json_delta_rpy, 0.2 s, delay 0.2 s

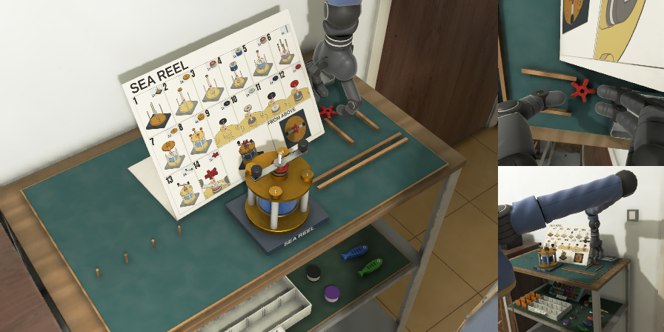R 751 -363 41, 0 0 -100, 100 -5 0, 48, tips 0 -36 159, 15 35 160, -15 35 160. Base. Camera 54 594 1039, 49 -49 -72, -70 -72 1

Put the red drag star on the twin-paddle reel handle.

{}
